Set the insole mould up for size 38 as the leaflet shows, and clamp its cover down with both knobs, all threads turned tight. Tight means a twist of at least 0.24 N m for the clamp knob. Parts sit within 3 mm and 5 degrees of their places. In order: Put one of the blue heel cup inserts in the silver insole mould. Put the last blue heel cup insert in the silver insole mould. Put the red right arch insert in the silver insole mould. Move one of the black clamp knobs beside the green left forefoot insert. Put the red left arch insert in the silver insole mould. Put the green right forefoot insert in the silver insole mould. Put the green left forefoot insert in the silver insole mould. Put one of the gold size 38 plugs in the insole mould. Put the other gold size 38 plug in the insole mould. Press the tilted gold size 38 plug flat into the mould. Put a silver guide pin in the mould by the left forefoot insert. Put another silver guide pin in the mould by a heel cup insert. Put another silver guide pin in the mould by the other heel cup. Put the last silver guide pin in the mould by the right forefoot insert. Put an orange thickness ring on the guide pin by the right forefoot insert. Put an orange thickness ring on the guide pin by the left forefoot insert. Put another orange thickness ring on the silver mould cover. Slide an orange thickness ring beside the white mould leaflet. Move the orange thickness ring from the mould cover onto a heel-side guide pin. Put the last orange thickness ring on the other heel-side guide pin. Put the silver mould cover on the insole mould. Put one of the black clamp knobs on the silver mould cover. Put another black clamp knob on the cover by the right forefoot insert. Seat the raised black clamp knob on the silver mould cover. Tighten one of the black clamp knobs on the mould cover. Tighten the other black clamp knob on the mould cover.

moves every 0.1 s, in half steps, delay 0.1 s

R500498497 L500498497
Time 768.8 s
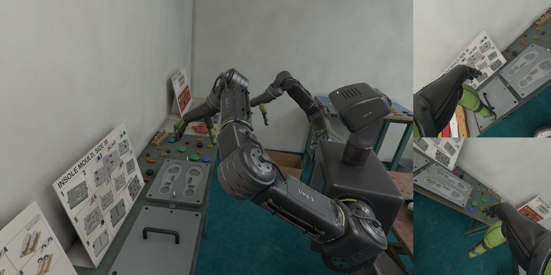C525 R564604525500600500404500529096t515488623i521606624m504606625r487607622l472604602e644601540 L498589439500600500596500471096t515512623i521394624m504394625r487393622l472396602e524566359

R500494497 L500494497
R500484497e499488501 L501484499e501486501
R501468499e499476501 L503470497e500470500
R501456499e500462500 L503456497e500458500
R500446497e504446499 L500448497e501454501
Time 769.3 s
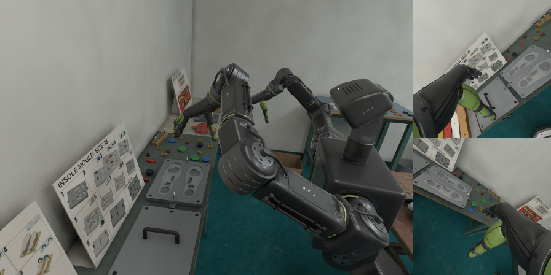C525 R564600525500600500404500529096t515488623i521606624m504606625r487607622l472604602e644597540 L498584439500600500596500471096t515512623i521394624m504394625r487393622l472396602e524563359

R500444497e506442497 L500446497e503452503
R502450496e501452499 L502450496e501454501
R502452496e500458500 L503454497e500456503
R500454497e499462501 L501456499e499458501
R500452497e499458501 L500454497e500456503
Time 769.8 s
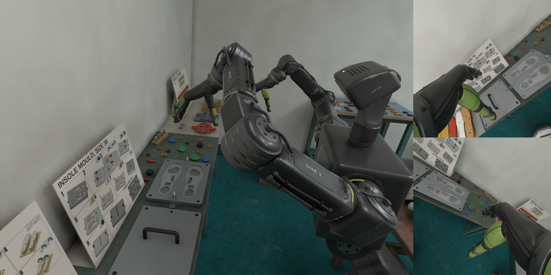C525 R564587525500600500404500529096t515488623i521606624m504606625r487607622l472604602e645583540 L498571439500600500596500471096t515512623i521394624m504394625r487393622l472396602e525550359

R500456497e499462501 L500456497e500458500
R502458496e499464501 L502458496e500458500
R502456496e499464501 L502458496e500458500
R502454496e500460500 L502456496e501458501
R501460499e499466501 L503460497e499460501
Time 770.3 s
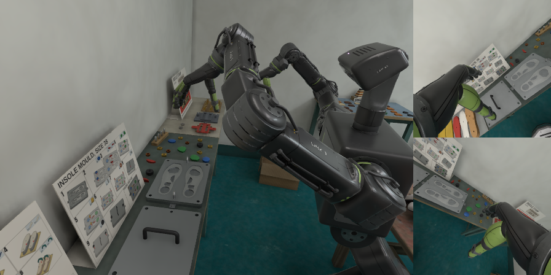C525 R563575525500600500404500529096t515488623i521606624m504606625r487607622l472604602e645572540 L498560439500600500596499471096t515512623i521394624m504394625r487393622l472396602e524539359

R501470499e490486507 L503472497e496464498
L501486499
L500496497
hold
hold
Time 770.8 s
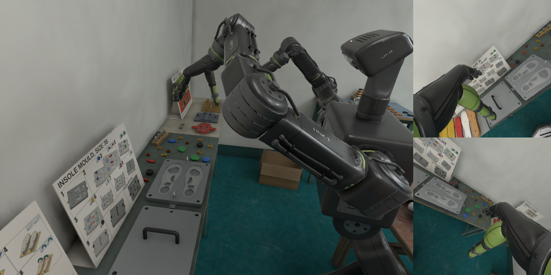C525 R563571525500600500404500529096t515488623i521606624m504606625r487607622l472604602e644568541 L498556439501600499596499471096t515512623i521394624m504394625r487393622l472396602e524532359

hold
hold
B504495505
B510486516
B518475528
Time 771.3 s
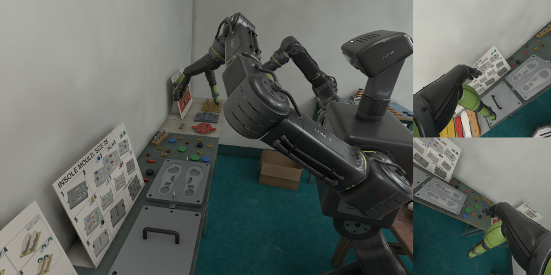C525 R562570525499600500404499528096t515488623i521606624m504606625r487607622l472604602e643568541 L498555438500600500596500472096t515512623i521394624m504394625r487393622l472396602e524532359

B526465538
B533458546
B536453551
B539450555
B539451556
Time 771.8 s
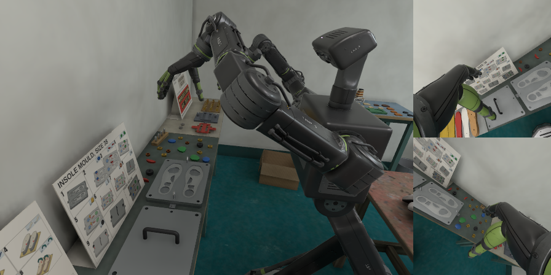C525 R534571540500600500401500512096t515488623i521606624m504606625r487607622l472604602e614568566 L484555444500600499599500487096t515512623i521394624m504394625r487393622l472396602e523532368

B537454553
B532458547
B527465539
B520473530
B512484518
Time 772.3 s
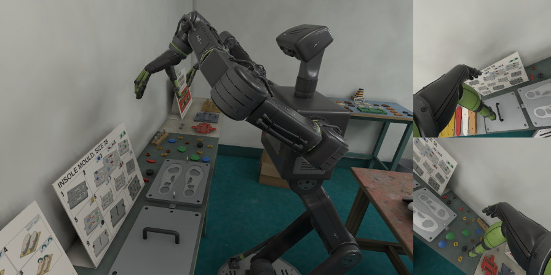C525 R500571549500600500400500495096t515488623i521606624m504606625r487607622l472604602e574567590 L468556446501600500600499505096t515512623i521394624m504394625r487393622l472396602e520532378

hold
hold
hold
hold
hold
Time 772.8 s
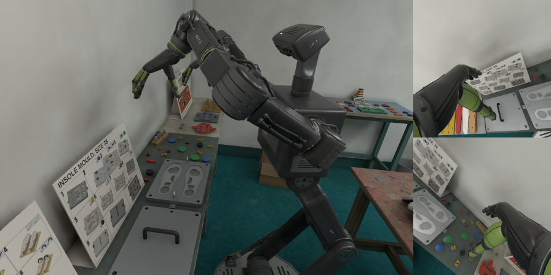C525 R498570548499600500400499493096t515488623i521606624m504606625r487607622l472604602e566567593 L468555445500600500600500507096t515512623i521394624m504394625r487393622l472396602e520532379

hold
hold
hold
hold
hold
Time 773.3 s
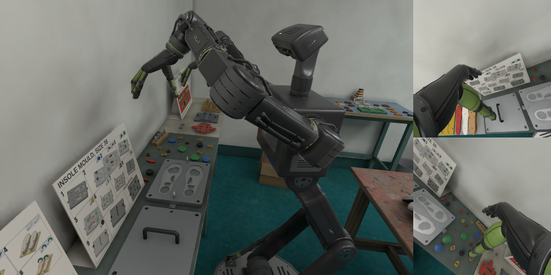C525 R497571550500600500400500493096t515488623i521606624m504606625r487607622l472604602e566568593 L466555446501600500600499507096t515512623i521394624m504394625r487393622l472396602e520532380

hold
Lr500504501
Li501500500m501500500r500524499l501512505
Li502500500m502500500r501558481l504543504
Li502500500r502558455l507562480
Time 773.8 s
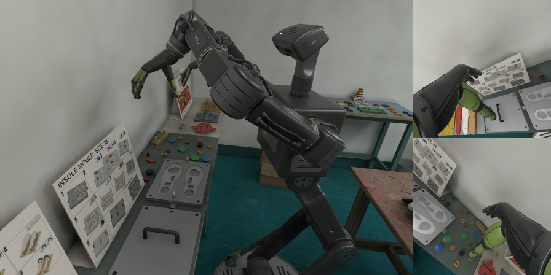C525 R497571550500600500400500493096t515488623i521606624m504606625r487607622l472604602e566568593 L467555446501600500600499507096t515512623i522395624m505394625r487426619l473415609e520532380

Lr502535452l505548456
L503498497r501509470l502519458
Lr501501490l500501480
R501498499 Ll501500495
Lr500499495l501499496
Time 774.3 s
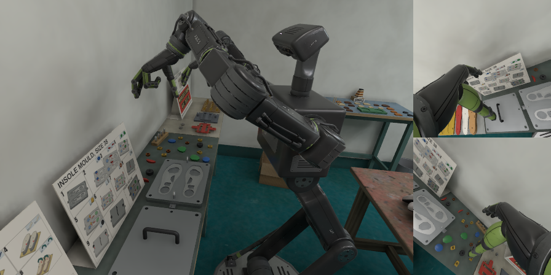C525 R497571550500600500400500493096t515488623i521606624m504606625r487607622l472604602e566568593 L467555446500600500600500507096t515512623i523394624m506394625r490461571l478462563e520532380

Rr500497501
Ri501500500m501500500r500476499l501488505 Ll500500498
Ri502500500m502500500r501442481l505457504
Ri502500500r502441455l507438480
Rr503465451l505452456
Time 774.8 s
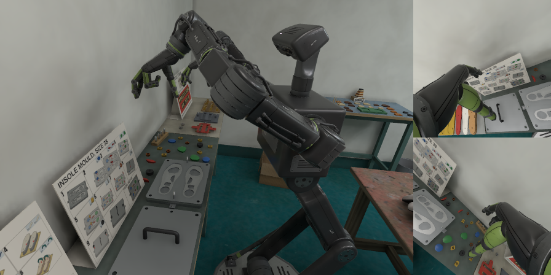C525 R497571550500600500400500493096t515488623i523605624m505606625r488560611l475572608e566568593 L467555446501600500600499507096t515512623i523394624m506394625r490460566l479461560e520532380

Rl502481459 Ll500499500
Rl500499478
Rr500500495l501501492
Rr500501496 Lt501499500i501499500
Lt524485503i501491496m500495499r500501503
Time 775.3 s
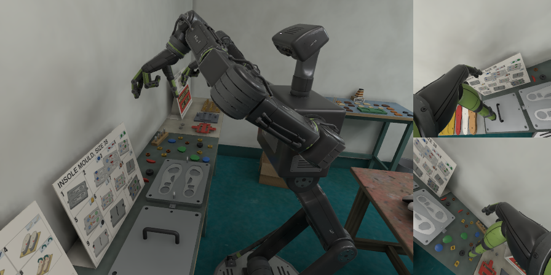C525 R497571550500600500400500493096t515488623i523606624m506606625r490540568l479539561e566568593 L467555446501600500600500507096t515512623i523394624m506394625r490460566l478461560e520532380

Lt552455494i502478488m500483497r500499521l501502508
Lt556427475i502472481m499470490r496468550l495487535
Lt527413457i502471476m499464481r493415540l484449542
Lt489427458m499473482r493400504l478424518
Lt476458475i501490490l486433489
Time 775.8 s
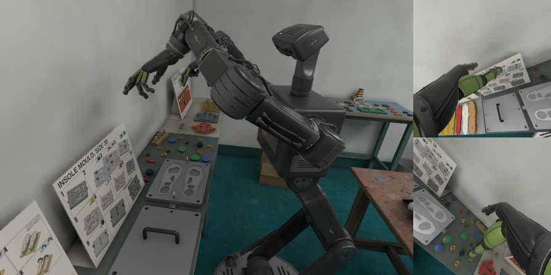C525 R497571550500600500400500493096t515488623i523606624m506606625r490540567l479539560e566568593 L467555446501600500600499507050t579425590i526364605m505356611r484401621l468429604e520532380

Lt487487494m499497497r500481489l494472487
Lt496498499i499511508m499506505r501500500l500490491
Lt502502501i498535515m500526514r502516510l502502501
Lt503504502i497552507m500548512r503537511l505519509
Lt504505503i498544495m501552501r503546505l508539508
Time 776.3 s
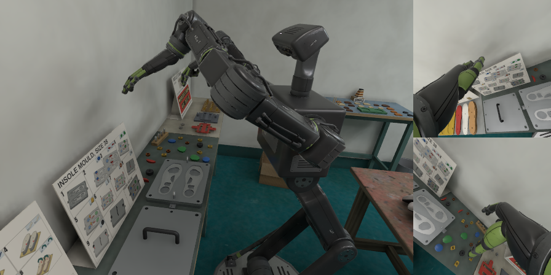C525 R497571550500600500400500493096t515488623i523606624m506606625r490540567l479539560e566568593 L467555446501600500600500507000t561401577i524395614m504378619r485379613l461388594e520532380

Lt504503502m500537492r502540494l507539499
Lt502502501i500508496r501522493l504525494
Li500503498
Li500501499m500502500r500504498l501505497
R500504500500504500500t500508501i500489501m500492500 L503506494500502500500
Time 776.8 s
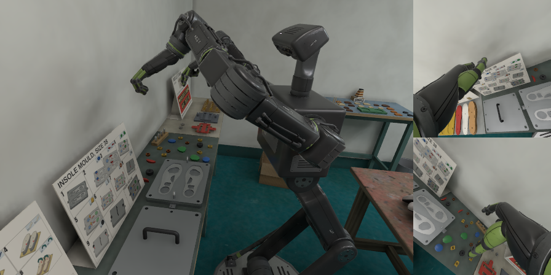C525 R497571550500600500400500493096t515488623i523606624m506606625r490540567l479539560e566568593 L467555446501600500600500507000t564404579i523420605m504415611r487420607l468429593e520532380

R491526514500512500500t500512501i500485501m500488500 L506530483500512500500
R479554527500524500500t500514501i501487500m500488500 L509558471500524500500l500501500
R467582541500540500500t500512500i501489500m500488500e464600487 L509586457500538500500
R462598550501554499500t500513500i500489500m500488500e489586488 L511604450500552500500
R462606556501564499500t500511500i500495500m500488500e513550494 L515612446500560500500
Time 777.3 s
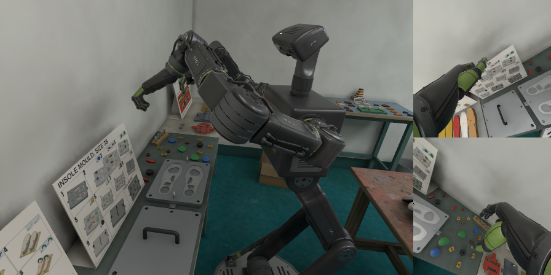C525 R489587558500600499402500521063t515507624i524584625m506587625r490540567l479539560e560587591 L468573438500600499598499479000t565405579i523420605m504416611r487422606l469431591e520546364

R462604556503570500500t500505500i500495500m500495500e520518501 L517612444501566499500
R462602556506572500500t500499500i500499500e508498503 L517608447501568499500
R462598553506570500500t500509499i499493499m500495499r500500498l500501499e491484502 L515604451500568500500
R467584546503562500500t500506500i500497500m500496500r500500499e479492498 L511590458501560501500
R472572541501554501500t501517497i499491499m500491498r500500497l500500498 L507578464501550499500
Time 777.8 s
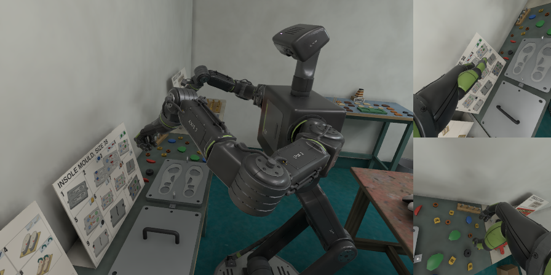C525 R479612572500600500429500570047t515516624i523577625m506579625r490540566l479539559e561588591 L472600426500600499572499431000t565405579i523420605m505416611r487422606l469432591e528565348

R474568537501550501500t500496500i500503500m501501500r500500501l500500501 L509572465500548500500
R468582542503558500500 L512584460500556500500
R462596550503568500500 L514602450500566500500
R459606550503570500500 L514612447500568500500e509552498
R464610549503566500500 L512614448501566501500e506550503
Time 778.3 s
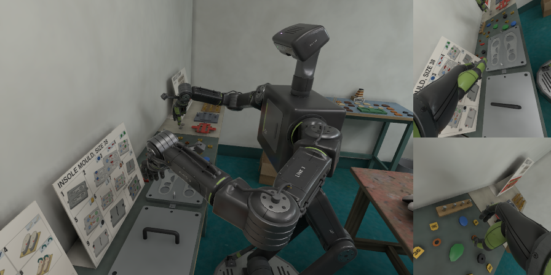C525 R470634584500600499476501597050t515515624i523579625m507579625r490540566l479539560e549602584 L474624415500600500528500404000t565405579i523420605m505416611r487422606l469432591e534579342

R473608538503556500500 L511606455501556501500e497546511
R483600529503546500500 L512598465500546500500
R492582515503532500500 L510578478499530501500
R498558507503518500500 L506554489499516501500
R503530503 L502526496
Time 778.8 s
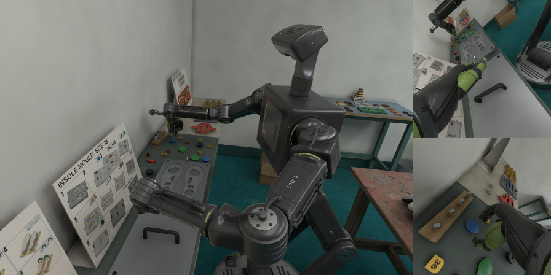C525 R463660592501600500518500598050t515514624i523580625m507579625r490540566l479539560e536615570 L477650406500600500488500401000t565405579i523420605m505416611r487422606l469432591e534591345

R503510500501502501500 L501508499500502500500
hold
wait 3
R503496500
R504494499
R504494499 L503496497
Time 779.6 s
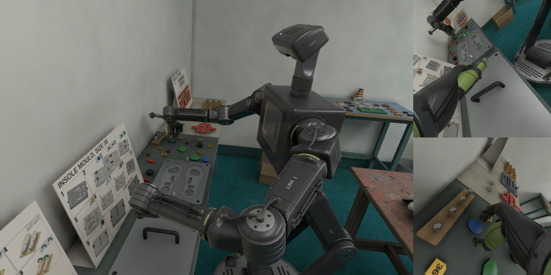C525 R463663592500600500520500598050t515514624i523580625m507579625r490540566l479539560e536617569 L477652406500600500486500401000t565405579i523420605m505416611r487422606l469432591e533593346

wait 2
L503498500
R501496499
R500484500
R497472503 L501498499
R494482505499502501500
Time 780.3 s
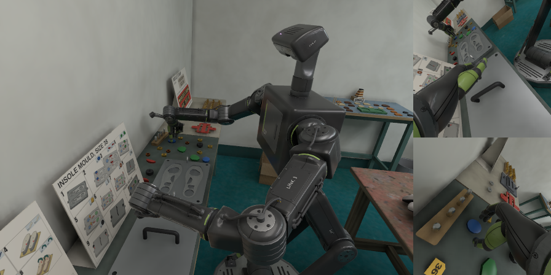C525 R464661592500600500520500598050t515514624i523580625m507579625r490540566l479539560e536616569 L477652406500600500486500401000t565405579i523420605m505416611r487422606l469432591e534593345

R491502508
R494508505500502500500
hold
hold
hold
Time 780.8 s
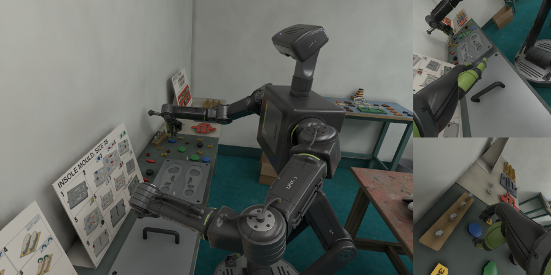C525 R462660594500600500522500598050t515514624i523580625m507579625r490540566l479539560e534615568 L477652406500600500486500401000t565405579i523420605m505416611r487422606l469432591e534593345

hold
hold
R501512499
R501524499
R501524499
R501518499
